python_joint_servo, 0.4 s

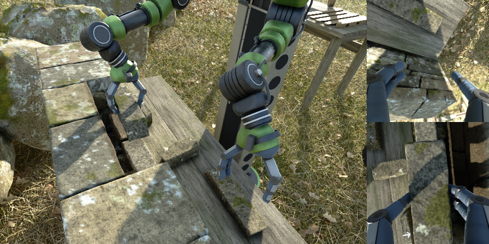R joints -23 15 69 28 -110 22, 466 33 897, 9 28 -95, 100 -2 9, 63, tips 0 -37 145, 12 43 147, -12 42 147. L joints 31 -21 109 -48 -66 -86, 319 466 927, 23 23 -94, -31 94 16, 94, tips 0 56 145, 12 -54 147, -12 -55 147. Torso joints 799. Base. Camera 620 675 1389, -38 -65 -65, -88 46 5
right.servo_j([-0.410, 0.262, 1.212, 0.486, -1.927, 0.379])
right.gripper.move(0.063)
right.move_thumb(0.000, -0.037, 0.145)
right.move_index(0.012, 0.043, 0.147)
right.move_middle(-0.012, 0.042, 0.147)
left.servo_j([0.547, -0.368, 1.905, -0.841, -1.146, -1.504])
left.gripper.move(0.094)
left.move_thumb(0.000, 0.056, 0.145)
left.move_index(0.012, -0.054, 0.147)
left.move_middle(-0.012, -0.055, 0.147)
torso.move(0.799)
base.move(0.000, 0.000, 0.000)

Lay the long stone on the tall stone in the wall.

right.servo_j([-0.385, 0.332, 1.054, 0.454, -1.878, 0.280])
right.gripper.move(0.048)
right.move_thumb(0.000, -0.007, 0.136)
right.move_index(0.012, 0.017, 0.142)
right.move_middle(-0.012, 0.017, 0.142)
left.servo_j([0.550, -0.371, 1.905, -0.841, -1.142, -1.503])
